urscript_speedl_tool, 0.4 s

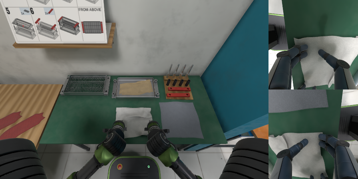R 100 752 210, 0 98 18, -1 18 -98, 28, tips 0 -22 145, 12 23 147, -12 22 147. L -81 752 212, 1 98 18, 0 -18 98, 28, tips 0 22 145, 12 -22 146, -12 -23 147. Base. Head 0 55. Camera 1573, 0 82 57, 100 0 0

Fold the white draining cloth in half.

speedl(in_tool([-0.001, 0.007, -0.001, 0.00, 0.00, 0.00]), a=5) # right
rq_move(160) # right
set_thumb([0.000, 0.000, 0.000]) # right
set_index([0.000, 0.000, 0.000]) # right
set_middle([0.000, -0.003, -0.002]) # right
speedl(in_tool([0.001, -0.005, -0.001, 0.00, 0.00, 0.00]), a=5) # left
rq_move(171) # left
set_thumb([0.000, 0.000, 0.000]) # left
set_index([0.000, 0.003, 0.001]) # left
set_middle([0.000, 0.004, 0.001]) # left
set_base([0.000, 0.000, 0.000])
set_head([0.00, 0.00])
